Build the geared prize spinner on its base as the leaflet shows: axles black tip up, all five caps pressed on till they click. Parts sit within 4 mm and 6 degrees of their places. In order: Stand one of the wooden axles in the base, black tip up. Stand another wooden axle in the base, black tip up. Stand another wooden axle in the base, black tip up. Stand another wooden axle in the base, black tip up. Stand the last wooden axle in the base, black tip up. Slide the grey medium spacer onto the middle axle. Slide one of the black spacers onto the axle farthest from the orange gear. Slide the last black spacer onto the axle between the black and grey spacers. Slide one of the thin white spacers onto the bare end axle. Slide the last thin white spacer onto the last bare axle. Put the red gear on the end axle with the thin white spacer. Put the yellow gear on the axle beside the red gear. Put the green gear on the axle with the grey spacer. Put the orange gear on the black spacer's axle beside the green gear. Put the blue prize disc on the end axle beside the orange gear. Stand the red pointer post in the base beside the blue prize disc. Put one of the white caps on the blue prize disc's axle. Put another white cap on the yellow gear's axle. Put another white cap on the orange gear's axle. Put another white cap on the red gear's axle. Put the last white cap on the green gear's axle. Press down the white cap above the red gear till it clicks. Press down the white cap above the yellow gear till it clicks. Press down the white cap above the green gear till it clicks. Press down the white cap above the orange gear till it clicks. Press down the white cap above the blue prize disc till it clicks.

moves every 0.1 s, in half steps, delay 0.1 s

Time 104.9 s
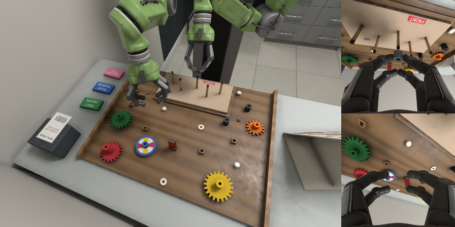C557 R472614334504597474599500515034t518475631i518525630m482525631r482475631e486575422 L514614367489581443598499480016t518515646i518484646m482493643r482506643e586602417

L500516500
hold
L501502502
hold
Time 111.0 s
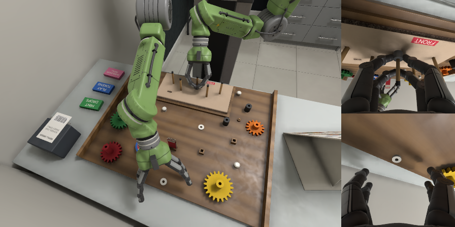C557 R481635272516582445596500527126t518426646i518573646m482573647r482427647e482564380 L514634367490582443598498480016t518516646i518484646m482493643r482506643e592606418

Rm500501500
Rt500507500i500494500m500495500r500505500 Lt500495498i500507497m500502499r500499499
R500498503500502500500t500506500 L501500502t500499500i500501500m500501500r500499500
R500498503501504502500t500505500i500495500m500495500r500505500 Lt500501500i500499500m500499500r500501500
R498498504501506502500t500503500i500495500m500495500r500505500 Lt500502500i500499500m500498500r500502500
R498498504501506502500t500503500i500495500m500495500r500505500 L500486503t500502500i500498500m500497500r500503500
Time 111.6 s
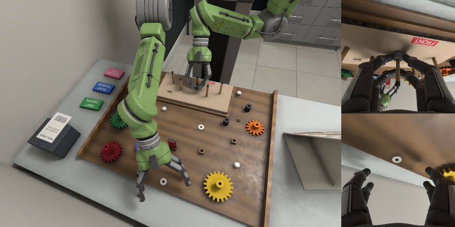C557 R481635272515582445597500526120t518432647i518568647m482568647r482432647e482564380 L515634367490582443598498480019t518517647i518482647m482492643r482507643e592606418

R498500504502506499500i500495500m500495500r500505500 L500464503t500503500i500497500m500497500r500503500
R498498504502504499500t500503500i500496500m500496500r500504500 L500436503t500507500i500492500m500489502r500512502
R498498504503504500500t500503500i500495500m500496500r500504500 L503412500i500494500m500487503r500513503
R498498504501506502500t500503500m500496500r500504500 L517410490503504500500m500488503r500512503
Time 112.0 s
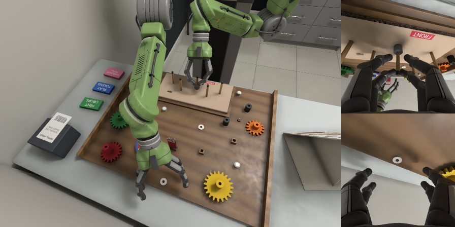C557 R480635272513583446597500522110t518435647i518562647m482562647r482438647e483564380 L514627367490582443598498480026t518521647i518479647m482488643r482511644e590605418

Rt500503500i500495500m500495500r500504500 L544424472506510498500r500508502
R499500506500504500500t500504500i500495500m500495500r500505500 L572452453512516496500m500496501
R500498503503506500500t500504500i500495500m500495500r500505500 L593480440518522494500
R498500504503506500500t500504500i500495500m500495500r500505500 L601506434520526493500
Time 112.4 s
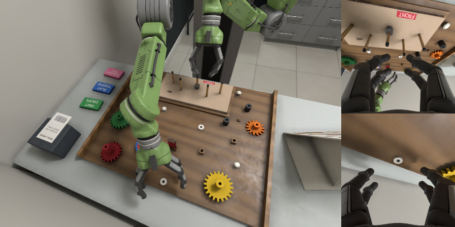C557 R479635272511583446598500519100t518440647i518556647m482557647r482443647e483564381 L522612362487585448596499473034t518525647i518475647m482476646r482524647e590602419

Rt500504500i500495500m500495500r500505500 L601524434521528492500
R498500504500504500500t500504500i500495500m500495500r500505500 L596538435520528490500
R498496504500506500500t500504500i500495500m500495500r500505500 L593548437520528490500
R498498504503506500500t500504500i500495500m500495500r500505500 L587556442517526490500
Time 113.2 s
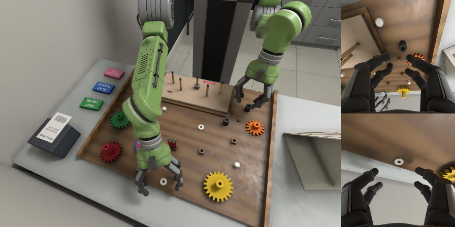C557 R478636272506585448599500512079t518450647i518545647m482545647r482455647e484563380 L558629339483596478581501442034t518525647i518475647m482475647r482524647e586601420

R498498507502506499500t500504500i500495500m500495500r500505500 L504516499
R498500507502506499500t500504500i500495500m500495500r500505500
R496498505t500504500i500495500m500495500r500505500
R498498504501504502500t500505500i500495500m500495500r500505500
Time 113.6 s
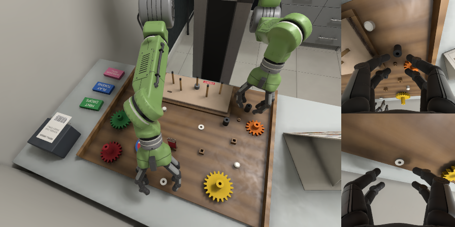C557 R478636273504586448600500508068t518455647i518539647m482540647r482460647e484563380 L560633337484597479580500440034t518525647i518475647m482475647r482524647e586602420

R496498505501506502500t500505500i500495500m500495500r500505500
R498502504503506500500t500505500i500495500m500495500r500505500
R498510504503504500500t500505500i500495500m500495500r500505500
R498514504500504500500t500505500i500495500m500495500r500505500
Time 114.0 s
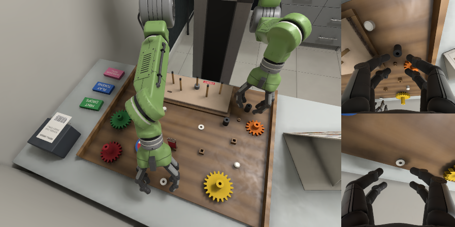C557 R477636273502586449600500504057t518461647i518533647m482534647r482466647e485562379 L559633337484597479580500440034t518525647i518475647m482475647r482524647e586602420

R498516504500504500500t500505500i500495500m500495500r500505500
R498514504t500505500i500495500m500495500r500505500
R500508503t500505500i500495500m500495500r500505500 L500498503
R497508510t500505500i500495500m500495500r500505500
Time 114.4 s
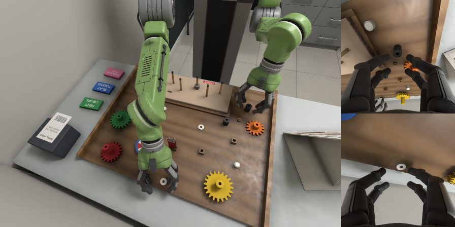C557 R477639273501587450600500502045t518467647i518528647m482529647r482471647e485561378 L559633337484597479580500440034t518525647i518475647m482475647r482524647e586602420

R493502518t500506500i500495500m500495500r500505500e497530520
R489500528t500506500i500495500m500495500r500505500
R486498538t500506500i500495500m500495500r500505500
R484498542t500506500i500495500m500495500r500505500
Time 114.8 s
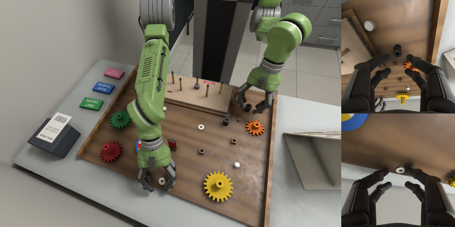C557 R476641275501587450600500502032t518474647i518522647m482523647r482477647e484566381 L560633337484597479580500440034t518525647i518475647m482475647r482524647e586602420

R484498542t500506500i500495500m500495500r500505500
R485498536t500506500i500495500m500495500r500505500
R487500530t500506500i500495500m500495500r500505500
R490498520t500506500i500495500m500495500r500505500
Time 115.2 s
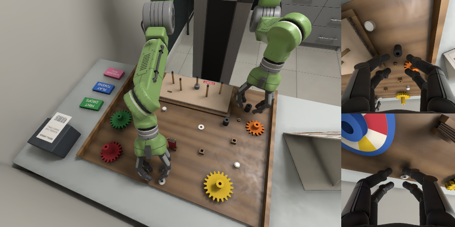C557 R473640283501587450600500502019t518481647i518516647m482517647r482483647e484575391 L559633338484597479580500440034t518525647i518475647m482475647r482524647e586602420

Rt500506500i500495500m500495500r500505500
Rt500506500i500495500m500495500r500505500
R501500502t500506500i500495500m500495500r500505500
Rt500506500i500495500m500495500r500505500
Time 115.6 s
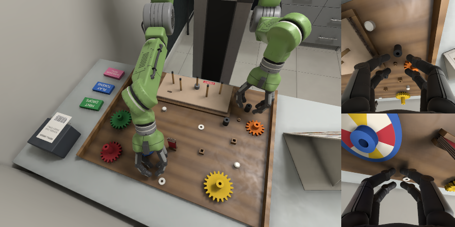C557 R471640286501587450600500502006t518489647i518511647m482511647r482489647e483577393 L559633337484597479580500440034t518525647i518475647m482475647r482524647e586602420

Rt500505500i500495500m500494500r500506500
Rt500503498i500496498m500496498r500504498
Rt500506497i500490496m500491496r500509496
Rt500508496i500489495m500490495r500510495
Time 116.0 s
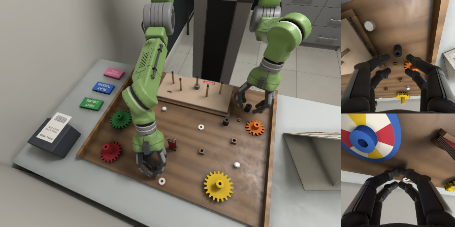C557 R471641286501587450600500502000t518494647i518507647m482507647r482493647e483577393 L559633338484597479580500440034t518525647i518475647m482475647r482524647e586602420

Rt500508497i500488495m500489495r500511495
Ri500490496m500491496r500509496
R498484504500502500500t500504498i500493497m500493497r500507497 L500508503
R494462509t500495499i500503499m500504499r500496499 L498526504
R482436526504508499500t500484500i500515500m500515500r500485500 L498532504
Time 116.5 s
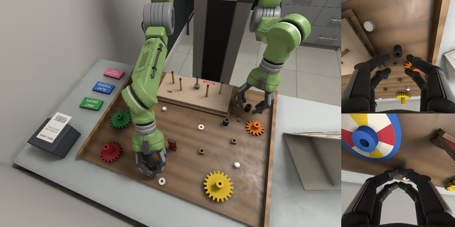C557 R471639286500587450600500501000t518494646i518506647m482506646r482494646e483577393 L559634338484597479580500440034t518525647i518475647m482475647r482524647e586602420

R463422553510514500500t500482500i500519500m500519500r500482500 L500526503
R445416577514522499500m500515501r500485501 L500512503
R433422591519528498500 L500504503
R428430594522530496500
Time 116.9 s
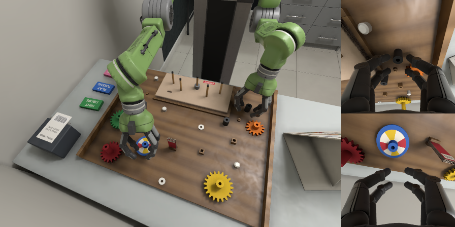C557 R463624298495590456599500490031t518476646i518523646m482523646r482477646e482576399 L559639338484597479580500440034t518525647i518475647m482475647r482524647e586603422

R426438598524532495500
R426450598522530496500
R430460593518524497500
R440474580512516496500
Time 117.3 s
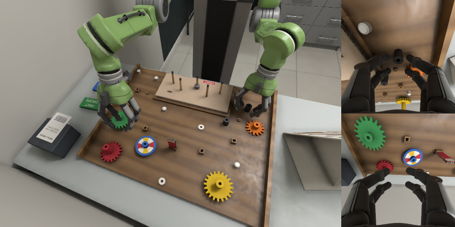C557 R448612317490595471595500469034t518475646i518525646m482524646r482476646e478572406 L559639338484597479580500440034t518525647i518475647m482475647r482524647e586603422

R457490560508510497500
R475500539
R490502517503502500500
hold
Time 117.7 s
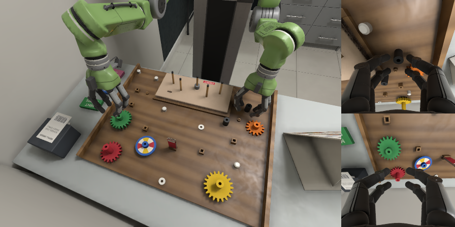C557 R440610328491596475593500464034t518475646i518525646m482524646r482476646e476571412 L559639338484597479580500440034t518525647i518475647m482475647r482524647e586603422

hold
hold
Lt500494500i500506500m500506500r500494500
Lt500489500i500511500m500511500r500490500
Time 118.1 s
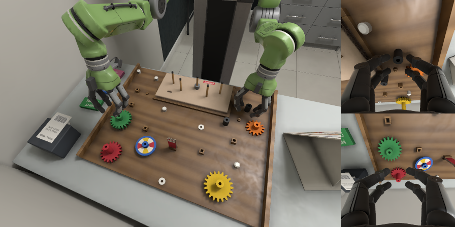C557 R440610328490597476593500463034t518475646i518525646m482524646r482476646e476571412 L559639338484597479580500440034t518525647i518475647m482476647r482524647e586603422

Lt500496499i500505499m500505499r500495499
Lt500498500i500501500m500501500r500498500
Lt500499500i500501500m500503500r500497500
Lt500495499i500506499m500506499r500495499
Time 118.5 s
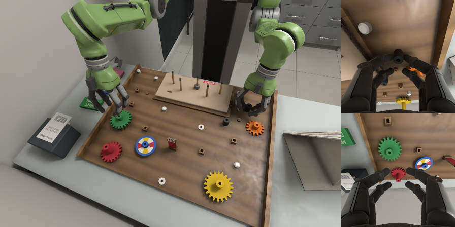C557 R440610328490597476593500463034t518475646i518525646m482524646r482476646e476571412 L559639338484597479580500440021t518518647i518481646m482482646r482518646e586603422

Lt500492497i500511496m500511496r500490496
Lt500499500i500501500m500501500r500499500
Lt500496499i500505498m500502499r500497499
Lt500493497i500510496m500505498r500494498
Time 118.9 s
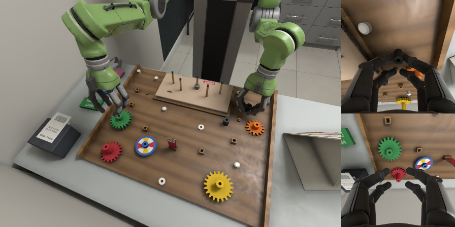C557 R440610328490597476593500463034t518475646i518525646m482524646r482476646e476571412 L559639338484597479580500440018t518516647i518483646m482489645r482512645e586603422

Lt500490496i500513495m500509496r500490496
hold
Li500513496
hold
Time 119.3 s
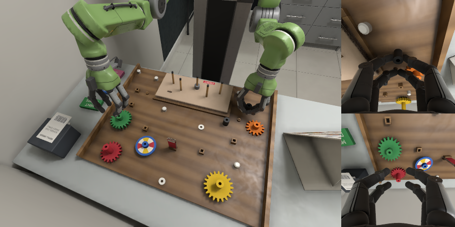C557 R440610328490597476593500463034t518475646i518525646m482524646r482476646e476571412 L559639338484597479580500440016t518515646i518484646m482493643r482506643e586603422

hold
L500474503500502500500
L494448505500506500500
L474422515500516500500
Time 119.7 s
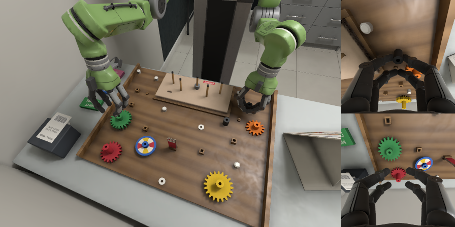C557 R440610328490597476593500463034t518475646i518525646m482524646r482476646e476571412 L559636338484597479580500440016t518515646i518484646m482493643r482506643e586603421

L450412530500526500500
R500498503 L425418544500536500500
L407436553500542500500
L399454556500548500500
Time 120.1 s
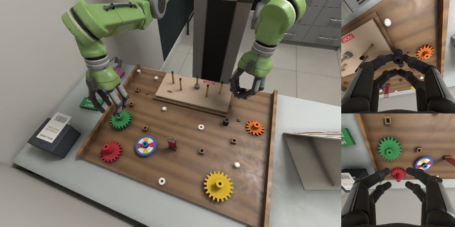C557 R440610328490597476593500463034t518475646i518525646m482524646r482476646e476571412 L547620344481597482566499425016t518515646i518484646m482493643r482506643e585598418

L399462559501552502500
L397470560501554502500
L397476560501554502500
R501498502 L397478560501554502500
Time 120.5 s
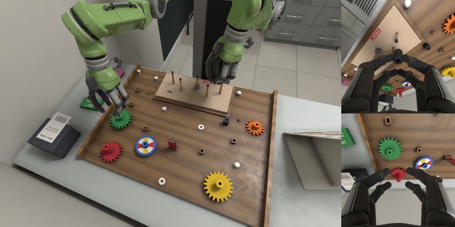C557 R440610328490597476593500463034t518475646i518525646m482524646r482476646e476571412 L526613356476597490535499406016t518515646i518484646m482493643r482506643e583593414

L397480563501554502500
L394482565501550502500
L394486565501546502500
L399490559501538502500
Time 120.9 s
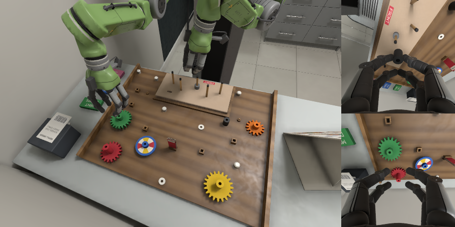C557 R440610328490597476593500463034t518475646i518525646m482524646r482476646e476571412 L505609369475597500500500400016t518515646i518484646m482493643r482506643e575589409

L410492553501530502500
L430500540500520503500
L455506527500510503500
L478504514
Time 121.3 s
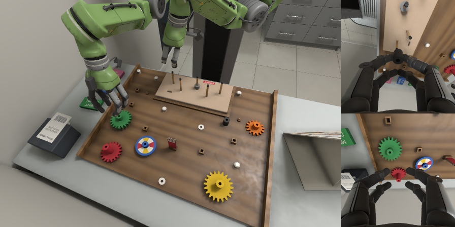C557 R440610328490597476593500463034t518475646i518525646m482524646r482476646e476571412 L488609379475597504481500402016t518515646i518484646m482493643r482506643e563587406

hold
hold
L503500500
hold
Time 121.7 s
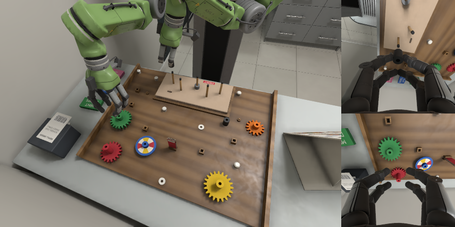C557 R440610328490597476593500463034t518475646i518525646m482524646r482476646e476571412 L486609380475597505481500402016t518515646i518484646m482493643r482506643e561588405

hold
hold
L503514500501500502500
L506528501e511514502
L506532501501500502500e512512503
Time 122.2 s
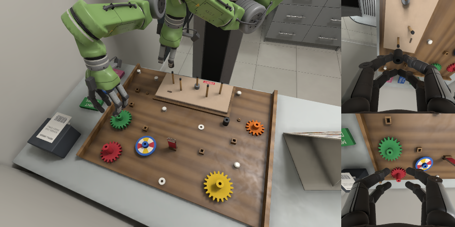C557 R440610328490597476593500463034t518475646i518525646m482524646r482476646e476571412 L486610380474597505481500402016t518515646i518484646m482493643r482506643e562589405

L503524500501500502500e510508503
L501520502
L501516502
hold
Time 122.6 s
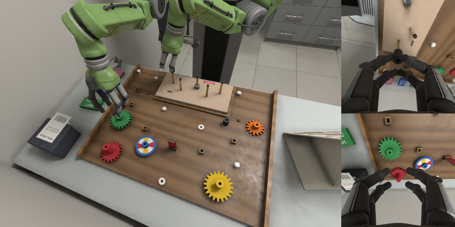C557 R440610328490597476593500463034t518475646i518525646m482524646r482476646e476571412 L486616380474596506481501402016t518515646i518484646m482493643r482506643e564591406

hold
hold
L503518500
L503536500
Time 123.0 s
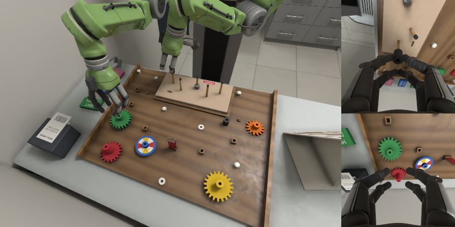C557 R440610328490597476593500463034t518475646i518525646m482524646r482476646e476571412 L486617380474596506481501402016t518515646i518484646m482493643r482506643e564591406

L501552502
L501556502
L501554502
L504544502
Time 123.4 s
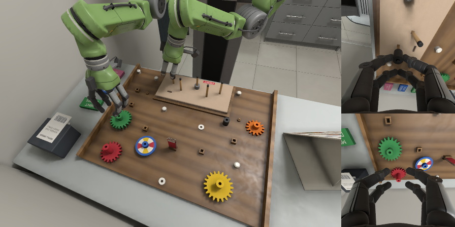C557 R440610328490597476593500463034t518475646i518525646m482524646r482476646e476571412 L486626379474596506480501402016t518515646i518484646m482493643r482506643e566596407

L504528502
L503514500
L501504502
hold
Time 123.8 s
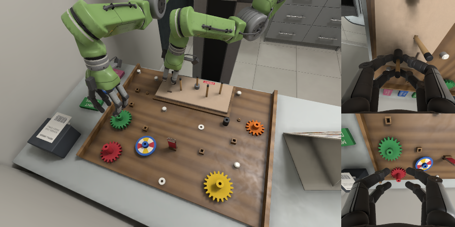C557 R440610328490597476593500463034t518475646i518525646m482524646r482476646e476571412 L486633380474596506481501402016t518515646i518484646m482493643r482506643e568598408

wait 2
L501500502t500496499i500507498m500502500r500498500
Lt500499500i500501500m500501500r500499500
Lt500501500i500499500m500499500r500501500
R504500499 L503496500t500501500i500498500m500498500r500502500
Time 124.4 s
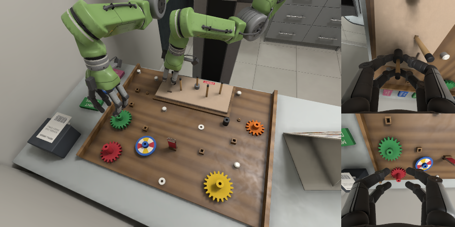C557 R440610328490597476593500463034t518475646i518525646m482524646r482476646e476571412 L486634380474596506481501402017t518516647i518483647m482493644r482507644e568598408

R514506485 L503474500500496500500t500502500i500498500m500497500r500503500
R529516465500496500500 L505446496500490500500t500503500i500497500m500497500r500503500
R547532442498492501500 L518418487500482500500t500508500i500493500m500489502r500512502
R562546423494488502500 L534404472500472500500t500506500i500495500m500487502r500513502
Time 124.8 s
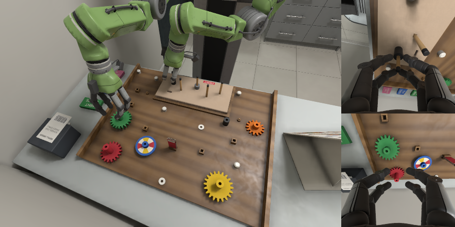C557 R442612325491597476593500464034t518475646i518525646m482524646r482476646e476571409 L486628379473596505484501401022t518518647i518481647m482490643r482509644e567597408

R570556414494484502500 L557410452500462500500t500504500i500496500m500488502r500512502
R574562412492480503500 L576428438499454498500r500508502
R575562411491478502500 L587450429500450497500m500496501
R574562412491478502500e511502469 L590466427500446497500e540462507
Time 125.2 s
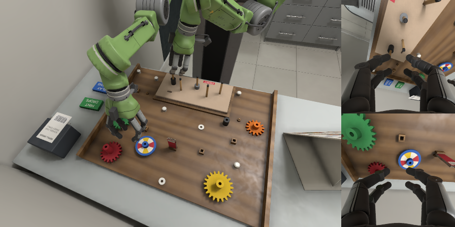C557 R455623308492596472597500475034t518475646i518525646m482524646r482476646e480572400 L497611370473596498509500400033t518524647i518475647m482477646r482522646e569591407

R566554418491482502500e520484440 L592480426499444498500r500501500e542462513
R557544429494488502500e517472440 L595488426499444498500
R545530446496492501500e514466449 L595494426499444498500
R531518464e509474463 L595496426499442498500
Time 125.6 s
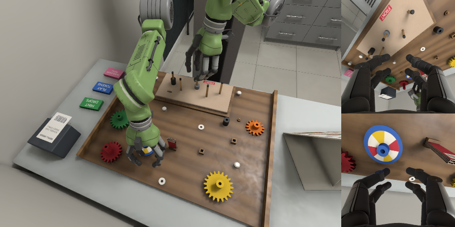C557 R469635291495595468599501487034t518475646i518525646m482524646r482476646e483568387 L515606354476596488545501411034t518525647i518475647m482476646r482524647e577585409

R516504481 L596498425499444498500e511496494
R505500496 L598502424500446497500
L599506422500448497500
L601510424499452498500
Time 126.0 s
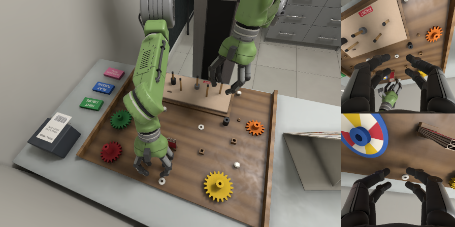C557 R473637285496594466599500488034t518475646i518525646m482524646r482476646e485564382 L535606338482596481576501435034t518525647i518475647m482476646r482525647e580585408

L596512428499462498500
L588514434499470498500
L565516451499480498500
L543516467499490498500
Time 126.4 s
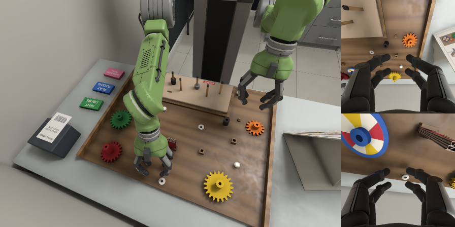C557 R473637285496594466599500488034t518475646i518525646m482524646r482476646e485564382 L554608323488597477591501459034t518525647i518475647m482476646r482525647e581586402

L522510486498496497500
hold
hold
hold
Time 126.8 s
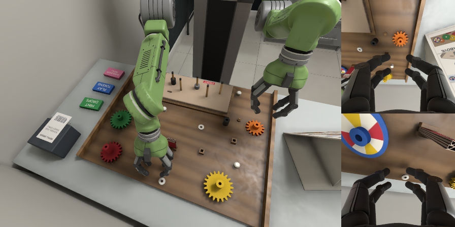C557 R473637285496594466599500488034t518475646i518525646m482524646r482476646e485564382 L560610319490597476593500463034t518525647i518475647m482476646r482525647e581588400

hold
hold
hold
R489486518 L482512506
R475472536500502500500 L462530509503500500500
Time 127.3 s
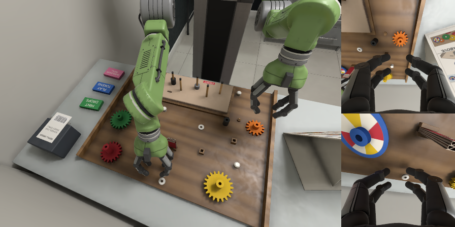C557 R473637285496594466599500489034t518475646i518525646m482524646r482476646e485564382 L560611319491597476593500463034t518525647i518475647m482476646r482525647e581588400

R456456561502508499500 L440556513506500498500
R442444579503514498500e480530560 L426574515509500496500e489518496
R430438590506518498500e479522561 L422578516509500496500e481520494
R428436594509520498500e478508557 L426570515508500497500e481520492
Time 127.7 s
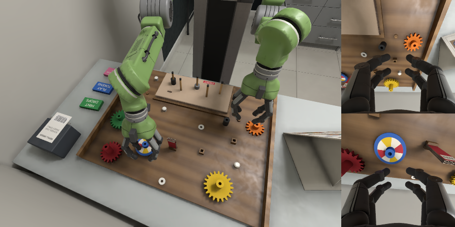C557 R463628298494594468598500482034t518475646i518525646m482524646r482476646e482570393 L547623321493598481593500463034t518525647i518475647m482476646r482525647e579591400

R427436595509520498500e479500551 L444552512504500499500e485518494
R428438594509520498500 L462532509e488512494
R434444588506518498500 L482514506
R443454578506514498500
